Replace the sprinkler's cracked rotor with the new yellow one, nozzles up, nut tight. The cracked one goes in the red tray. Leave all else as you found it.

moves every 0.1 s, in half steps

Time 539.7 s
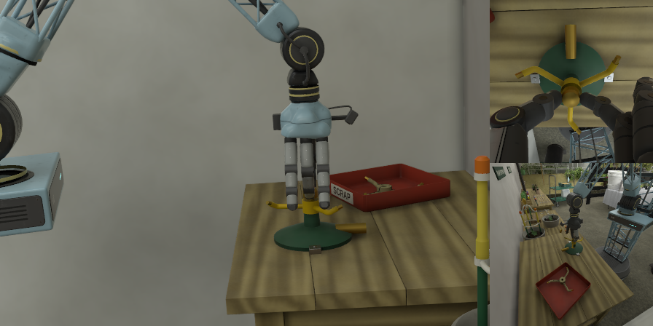C512 R529584583500600501480501402024t500475675i530602674m500522677r470598675e445436578

R499500499497594500500
R500498497497594500500
R500500497499596501500
R500500497500596500500
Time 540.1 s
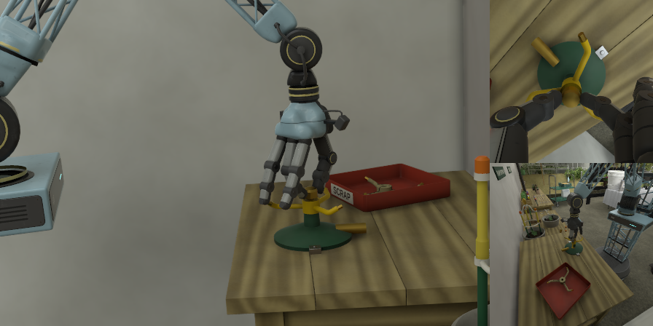C512 R529584583500600501421501439024t500475675i530602674m500522677r470598675e444437586

R500498497499594499500e496506537
R500498497497592500500
R500498497499564501500
hold
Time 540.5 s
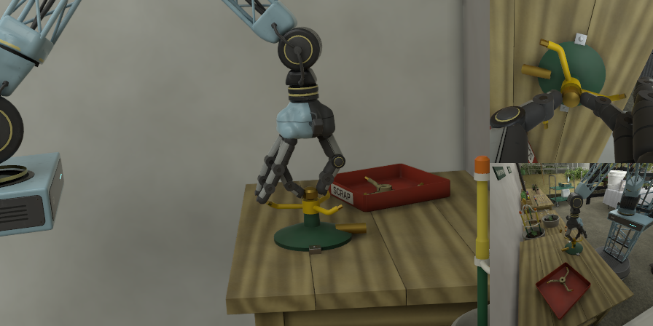C512 R529584583501600500401501490024t500475675i530602674m500522677r470598675e443438594

R499498496500504500500
hold
R499500496t500512496i500506497m500482493r500499500
Rt500505499i500502499m500492498
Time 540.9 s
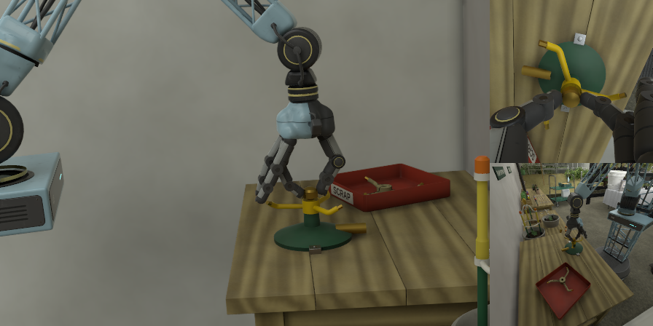C512 R529584583501600500400501490024t500475675i530604673m500522677r470597676e443438594

R499500496499496501500t500499500i500499500m500500501r500501500e501504507
R499500496499494501500m500501500r500501500e501504513
Ri500498501e501504513
R499500499500494500500t500499500i500497502m500500499
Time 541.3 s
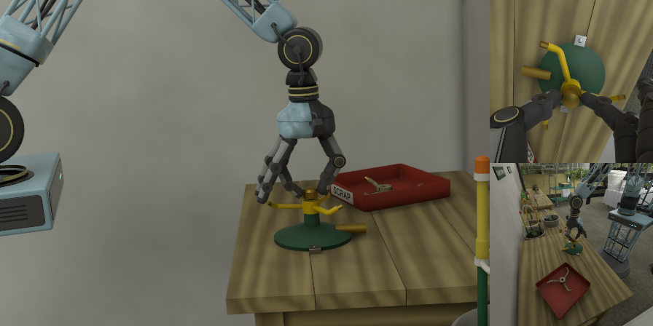C512 R529584583501600500401501488028t500473676i530602674m500524678r470598675e443439596

R500500500500490500500t500498500i500501500m500503500r500505497
R500500500501462501500t500494500i500508495m500506500r500510494
R500500500501426501500t500494500i500516489m500506500r500515491
R499500499500406500500t500496500i500511492r500516490
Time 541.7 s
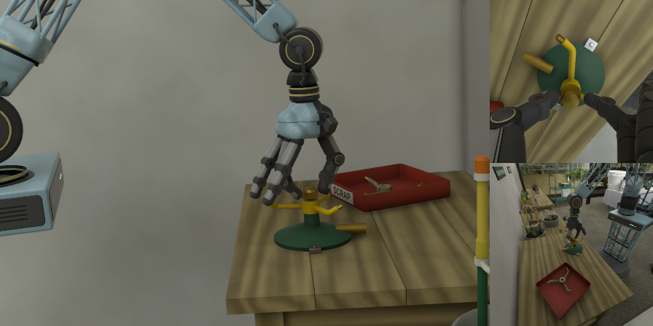C512 R529584583500600500408500460037t500469676i530607671m500529678r470608670e443438592

R500500500500404500500i500515488r500514490
R501500501500404500500i500511491r500508493
R500500500501404499500i500510492r500505496
R499498499501404499500i500508493r500505496
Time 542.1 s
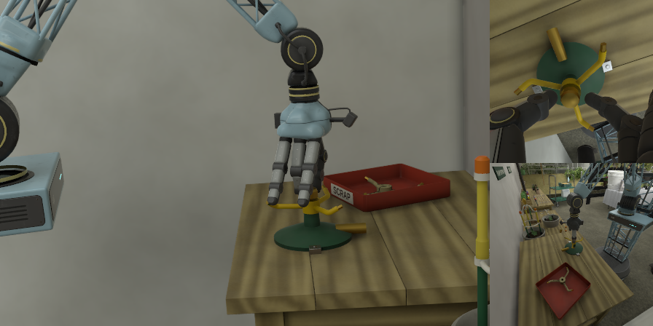C512 R529584583500600500458500409040t500467676i530618663m500530678r470619662e444437584

R500498500501404501500i500505496
R500500500501404501500i500504496r500504496
R500502500500404500500
R500500500501404499500
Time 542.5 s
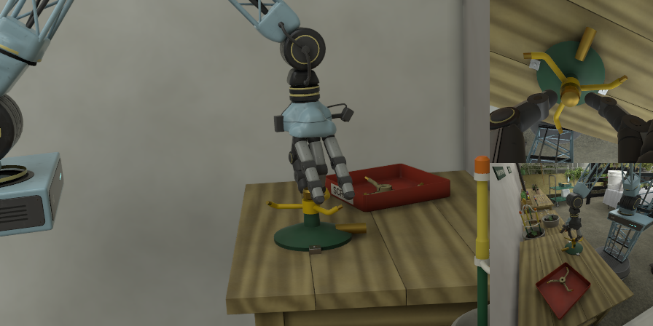C512 R529584583500600500528500404040t500467676i530623658m500530678r470624658e445436576

R499500501503404500500
R499500499501404501500
R499500499500406500500
R501500501501406499500
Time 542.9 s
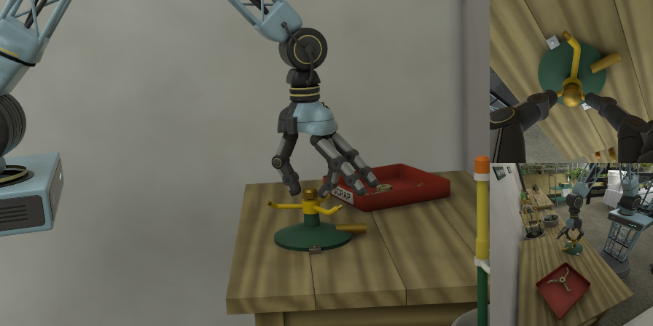C512 R529584583499600500589500454040t500467676i530624657m500530678r470624657e446436569

R500500500501404499500
R500500497500404500500e506504456
R500500500500404500500
R500500500500404500500
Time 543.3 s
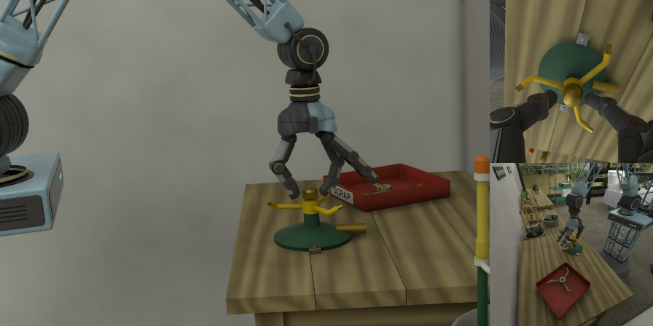C512 R529585583500600500597501524040t500467676i530624657m500530678r470624657e447437560

R500498500501404499500
R500498500503406500500
R501500499501406501500
R500502500500404500500
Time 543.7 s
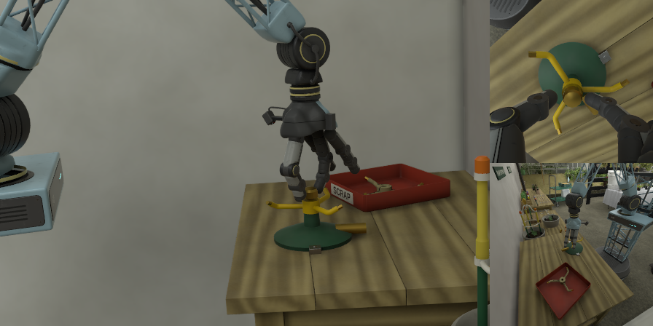C512 R529585582499600500557501582040t500467676i530624657m500530678r470624657e449439552

R500500500500404500500
R499498499501404499500
R500500500501404499500
R500502500500404500500e507518452
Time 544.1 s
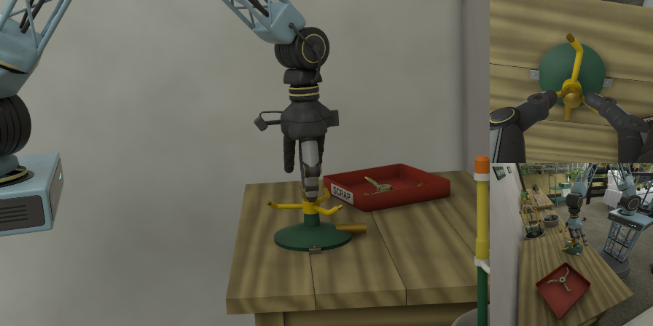C512 R529584582500600500498500600040t500467676i530624657m500530678r470624657e450441543

R500500500500404500500
R501500499501406499500
R500500500501406499500
R500500500500406500500
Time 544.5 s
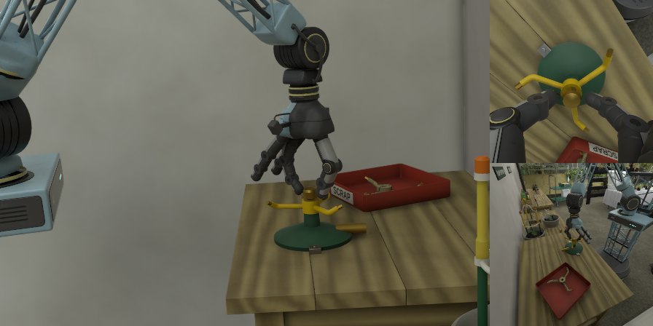C512 R529584582500600500433501574040t500467676i530624657m500530678r470624657e451445533

R500500500500408500500
R500500500501410499500e512530445
R500502500501410499500e513538435
R501502499500408500500
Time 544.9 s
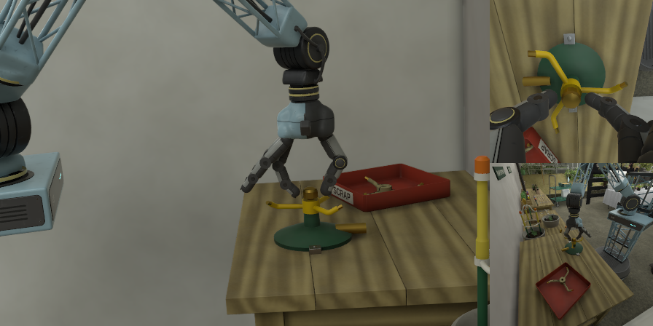C512 R529585582501600500401501514040t500467676i530624657m500530678r470624657e453452522

R500500500500406500500
R500498503501406499500
R500500500501416499500
R499502499500450500500e507524472
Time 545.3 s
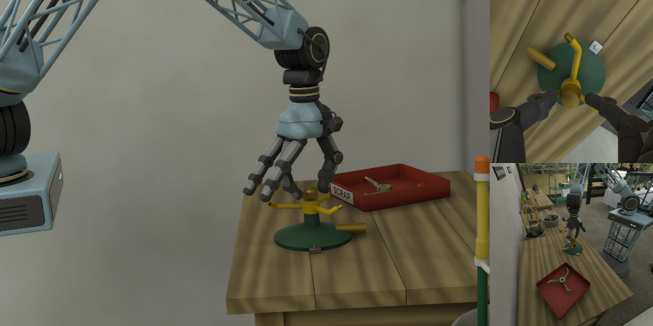C512 R529585582500600500417500445040t500467676i530624657m500530678r470624657e456459512

hold
hold
R500500500
R500500500500502500500t500504500m500497500
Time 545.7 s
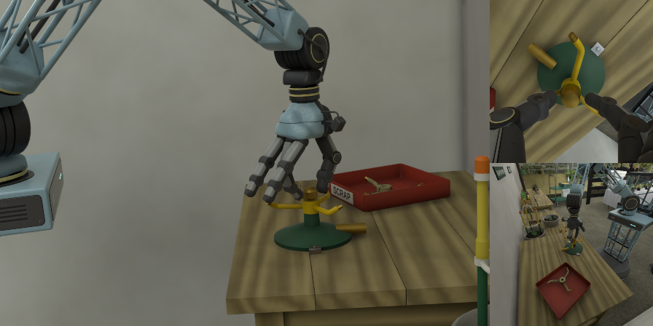C512 R529585582500600500418500443040t500467676i530624657m500530678r470624657e456460511

R500500500500504500500t500507500m500493500
R500500500500504500500t500510500m500490500
R501500501500504500500t500503499i500499501m500495499r500499501
R500500500500508500500t500508497i500494505m500489496r500494505
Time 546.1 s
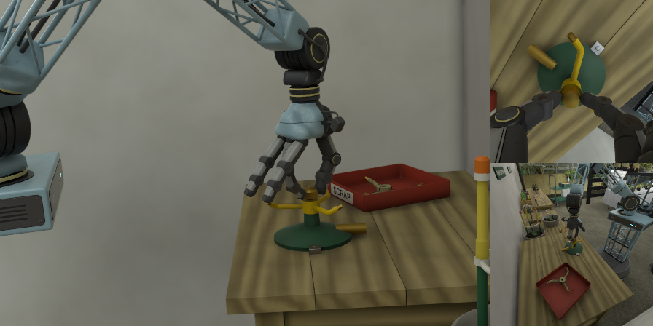C512 R529585582500600500416500446027t500473676i530624657m500524678r470624657e456460511

R500498500500516500500t500513495i500493506m500481492r500493506
R500498500500544500500t500514495i500492506m500480492r500492506
R500498500500574500500t500515495i500492506m500480492r500492506
R500498500500590500500i500492506m500479492r500492506
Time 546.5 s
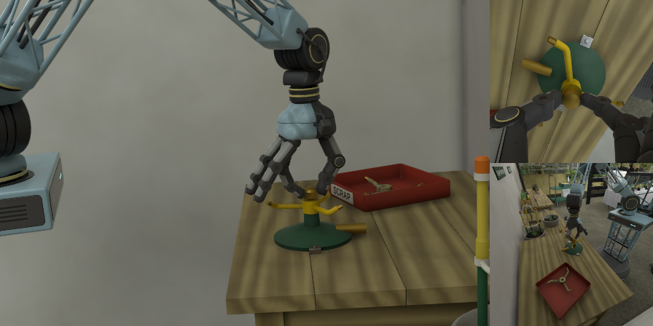C512 R529585582501600500402501482024t500475675i530614665m500522677r470614665e455456516

R500498500499596501500i500492505r500492505e490468545
R500498500499596501500i500492505r500492505
R500498500499596501500t500513496i500492505r500492505
R500498500500596500500i500492505r500492505
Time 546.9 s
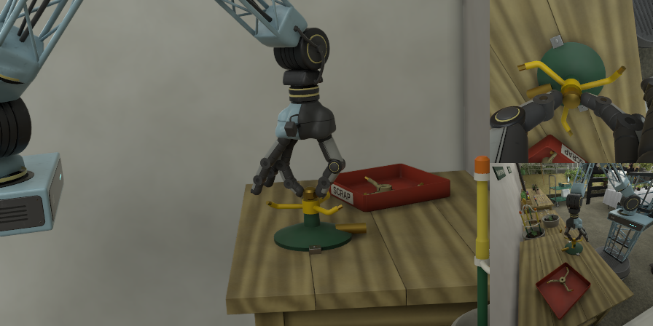C512 R529585582500600500410501544024t500476675i530606671m500523677r470606671e453449526

R500498500500596500500i500492504r500492504
R500498500499596501500i500493504r500493503
R501500499499596501500i500494503r500494502
R501500499500596500500e495484538
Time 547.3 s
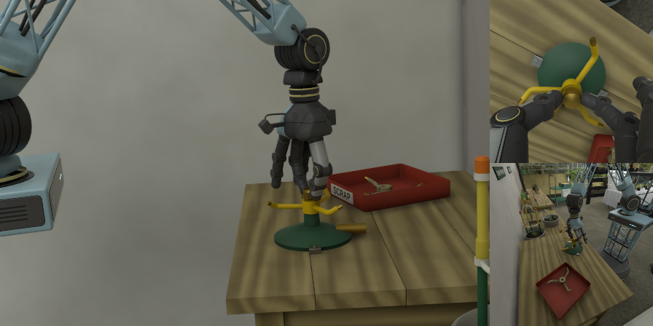C512 R529585583500600499470501595024t500476675i530596676m500523677r470595675e451444537

R501500499500596500500
R501500499500596500500
R501500499499596501500
R501500499499598501500
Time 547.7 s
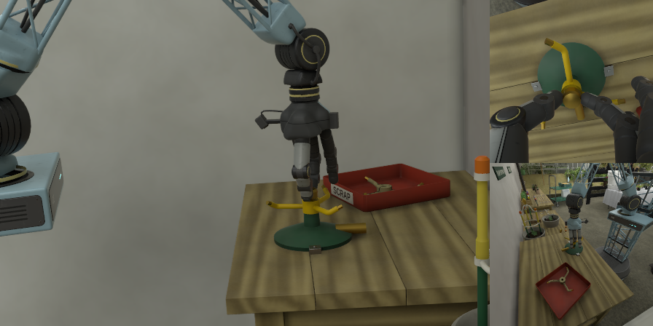C512 R529585583500600499540501592024t500476675i530595676m500523677r470594676e450441546

R501500499500600500500
R501500499500602500500
R503500497500600500500
R502500496499598501500
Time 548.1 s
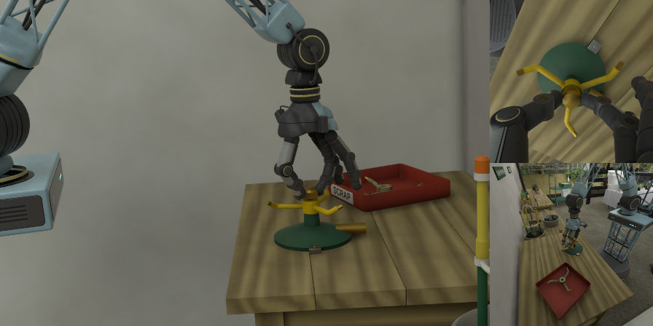C512 R529585583500600500592500540024t500476675i530595676m500523677r470594676e448438555

R502500496499596501500e496496531
R502500496500596500500
R500500497500596500500
R500500497500596500500
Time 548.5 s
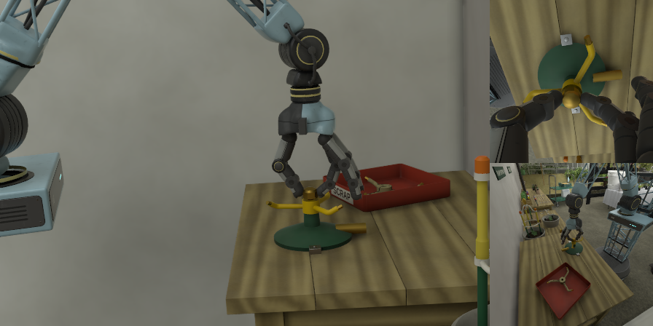C512 R529585583499600501598501478024t500475675i530595676m500522677r470594676e447437563

R499500496499596501500
R499500496499596501500
R499502496499596501500
R499500496497596500500
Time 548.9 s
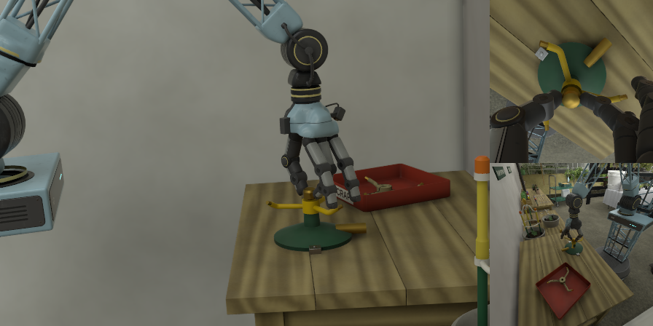C512 R529585583499600501551501414024t500475675i530595676m500522677r470594676e446437571

R497500497497596500500
R497502497500596500500e496500531
R499500499500596500500
R499500499499596501500
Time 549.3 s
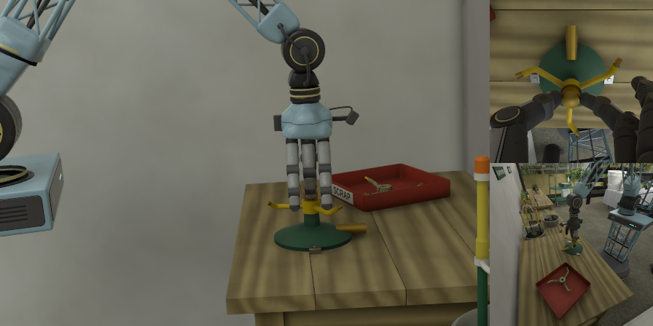C512 R529585583500600501482501402024t500475676i530595676m500521677r470594676e445437579

R499502499499596501500
R499500499499596501500
R499500499497596500500
R500500500497594500500e496506539
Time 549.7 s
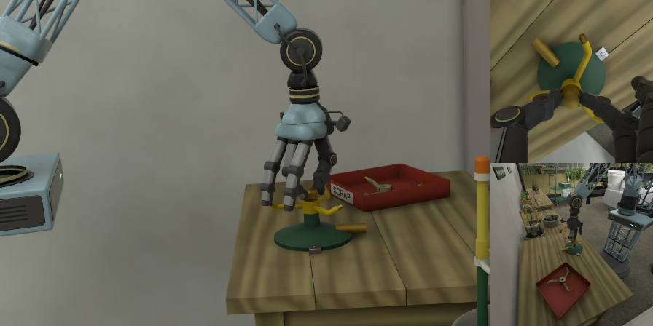C512 R529585583501600501427501431024t500475675i530595676m500522677r470594676e444438588

R500500500499594501500
R500500500499594501500
R500500500499568501500
R501500499500530500500
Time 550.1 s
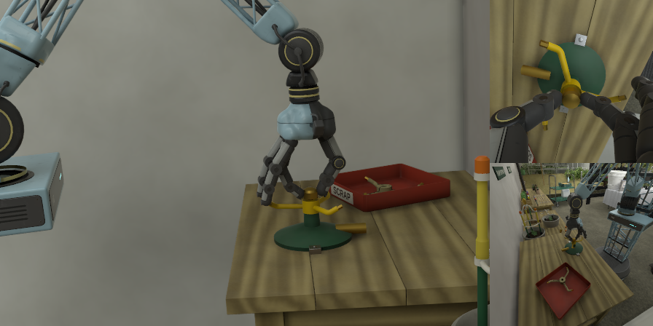C512 R529585583500600500401500490024t500475675i530595676m500522677r470594676e444439595

R501500499
hold
Rt500512496m500481493r500500501
Rt500506498m500491497r500500501
R500500500500496500500t500499500m500499500r500499500
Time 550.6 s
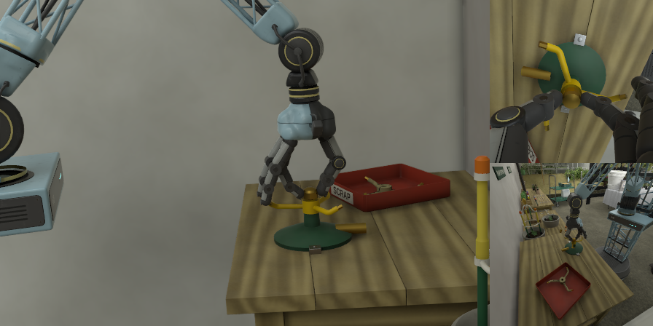C512 R529585583501600500401501490025t500475675i530595676m500523677r470595676e443439596

Rm500501500r500499500
R499500499500496500500t500499500r500500499
R500500500500494500500t500499500
R500500500500492500500t500498500i500504498m500501500r500504498
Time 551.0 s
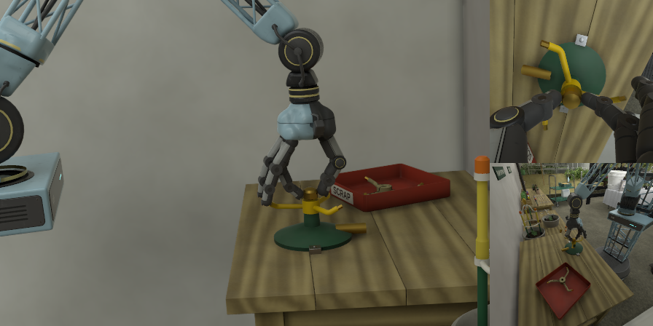C512 R529585583501600500401501486028t500473675i530595676m500525678r470594676e443439595

R500500500500466500500t500494500i500508496m500505500r500509496
R500500500500430500500t500494500i500517491m500507500r500518491
R500500500500408500500t500496500i500516490m500505500r500516491
R500500500500404500500i500515490m500502500r500518488
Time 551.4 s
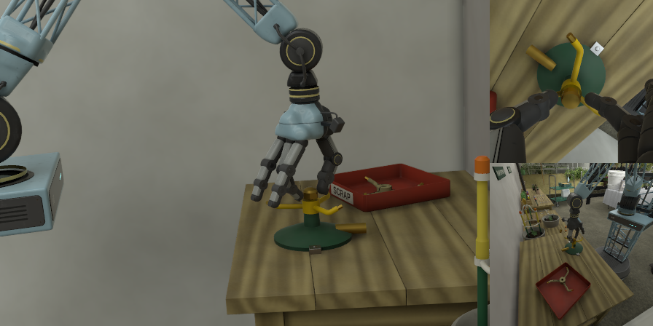C512 R529585583500600500421500438040t500468676i530612667m500531678r470612667e444438590

R500500500500404500500i500512491r500513490
R500500500500404500500i500510492r500509493e504494452
R500500500501404499500r500505496
R500498500503404500500i500503497
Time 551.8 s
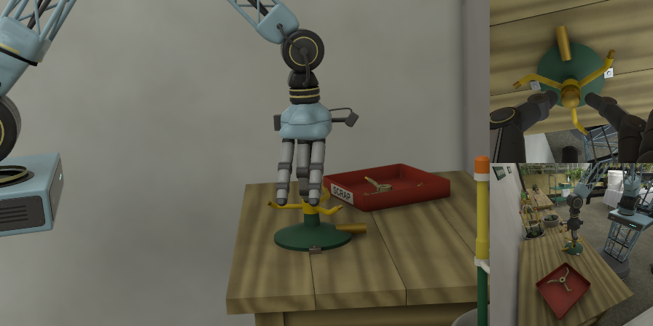C512 R529585583501600500481500402040t500468676i530623658m500531678r470624657e445437581

R500500500501404501500r500501499
R500500500500404500500i500502498
R499500499500404500500i500504496
R499500499501404499500
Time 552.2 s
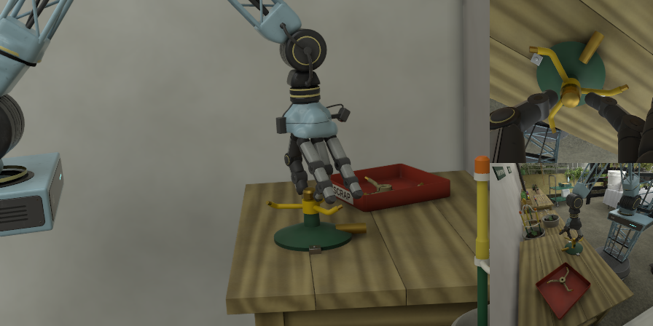C512 R529585583500600500551500414040t500468676i530622659m500531678r470624657e446437573

R500500500503404500500
R500500500501404501500
R500500500500406500500
R500500500500406500500
